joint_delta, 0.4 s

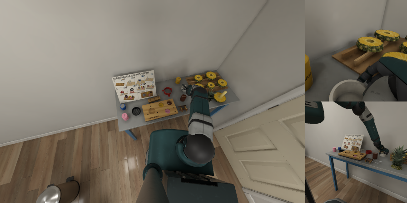R joints 13 99 49 -17 50, 769 -132 891, 44 37 -82, 63 -78 0, 47, tips 16 3 124, 15 87 125, 6 44 75. Torso joints 938. Base. Camera 5 179 1871, 48 5 -87, 10 -100 0

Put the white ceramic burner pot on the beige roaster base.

R499470542487499483t501522499i502478498m500500495
